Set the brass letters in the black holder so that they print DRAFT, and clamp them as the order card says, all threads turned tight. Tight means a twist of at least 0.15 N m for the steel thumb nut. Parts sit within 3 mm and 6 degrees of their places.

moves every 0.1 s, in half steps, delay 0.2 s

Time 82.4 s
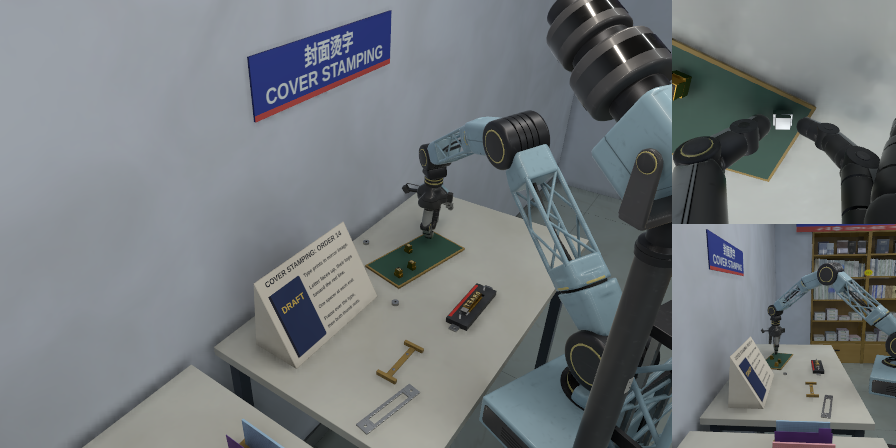C532 R576749649503600507543492590028t500473676i530621660m500525678r470625656e602625546

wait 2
Rt500501500i500503497m500498500
Rt500504500m500495500
hold
Rt500504500i500504496m500495500
Rt500504500m500495500
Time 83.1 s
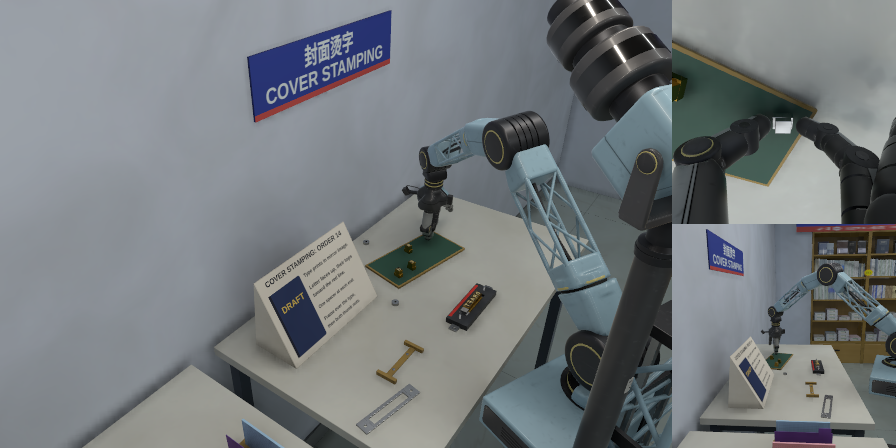C532 R576750649502600508543492590024t500475676i530620661m500522678r470625656e602625546

Rt500504500m500495500
Rt500504500m500495500
Rt500501500m500497499
Rt500503499i500503498m500493497r500496503
Rt500507497i500498501m500488494r500493506
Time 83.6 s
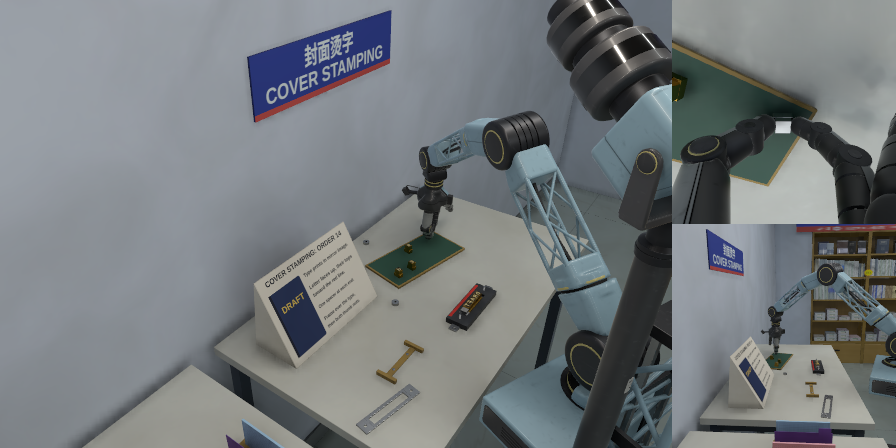C532 R576750649502600508543492590015t500479676i530620661m500517679r470625656e602625546

R500498500t500508497i500494505m500487495r500493506
R500484500t500509497i500492506r500492506
R501468498500498500500i500492506r500492506
R505446489500488500500i500492506r500492506
R510434472499476502500i500492505r500492505
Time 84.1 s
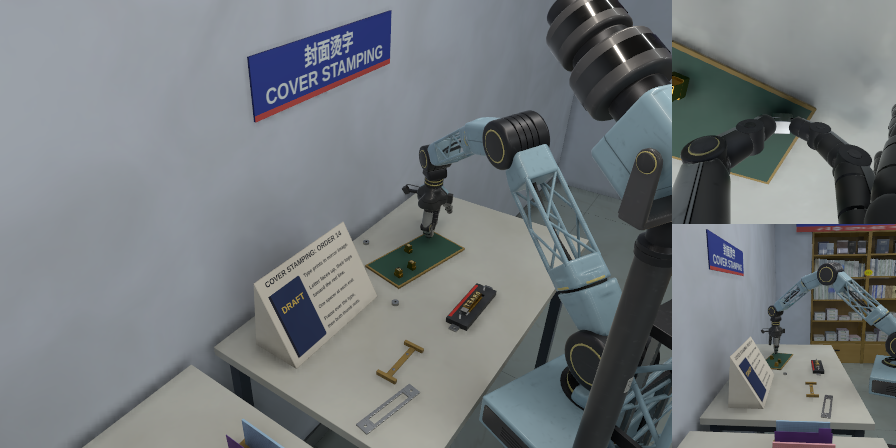C532 R576747649502600508543492590013t500479676i530613667m500516678r470615665e602623545

R522444435499462502500r500492505e552434447
R536468400499450502500i500498501r500492505
R539486382499446502500i500496502r500492505
R541494378498444504500i500495503r500492504
R542500376498444504500
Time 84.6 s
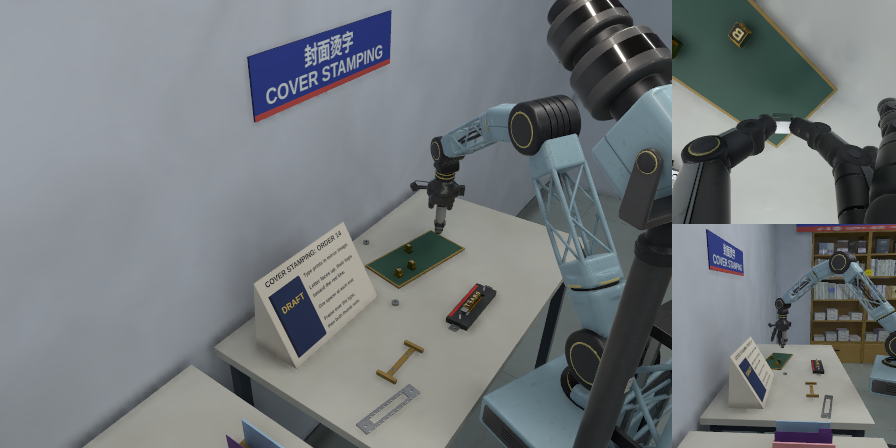C532 R583736630498600509508491599013t500480676i530605672m500516678r470603673e615607530

R544500377497446503500
R541500378497446503500r500497501
R540500380497444503500
R543500379497444503500
R542502381496446500500
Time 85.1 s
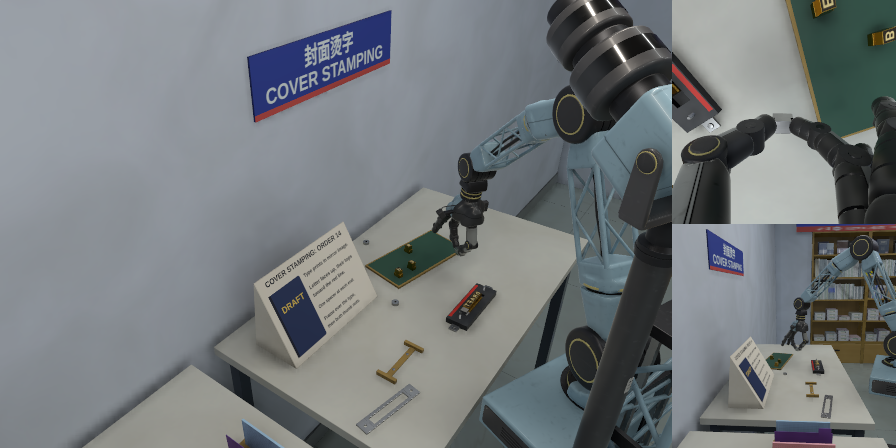C532 R593736598492599506459491591013t500480676i530600674m500516678r470595676e629593510

R537510392496450500500
R531520406495456502500
R521534437495466502500
R511542465496478500500
R505540489498488499500
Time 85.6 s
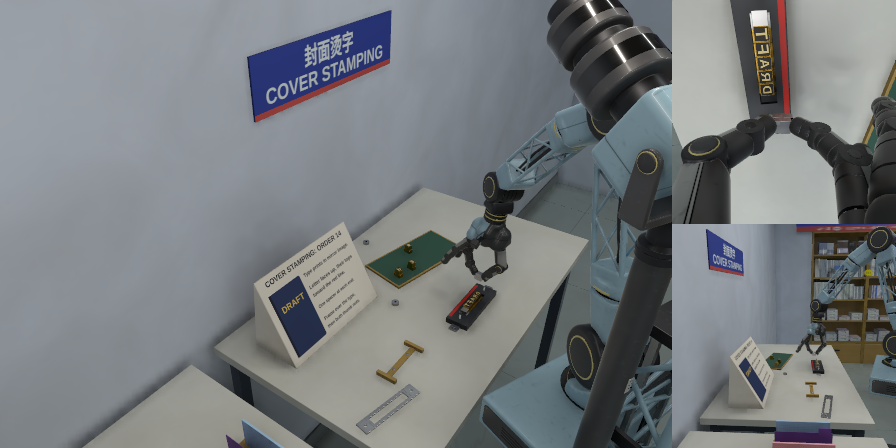C532 R602740572489599500425492565013t500480676i530600674m500516678r470595676e636588496

R502530496
hold
R499504502
hold
R500500500
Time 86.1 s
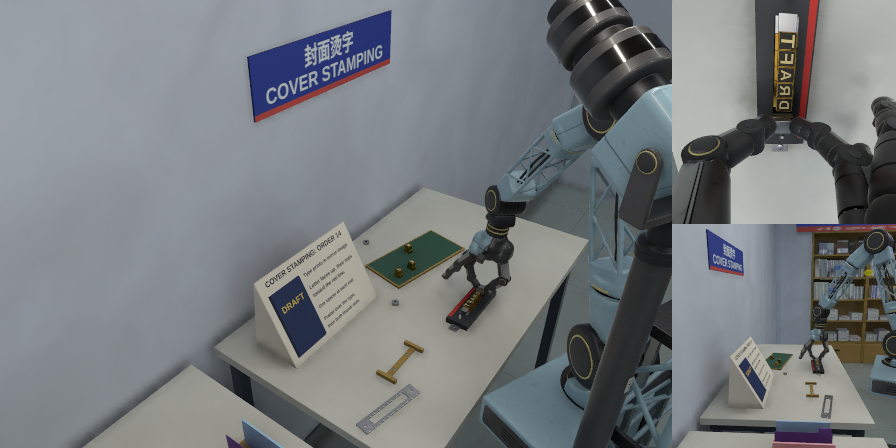C532 R602746571490599499421492561013t500480676i530600674m500516678r470595676e635590500

hold
R497502497
R496506494497500501500
R494506493
R495506496
R495508496501500498500
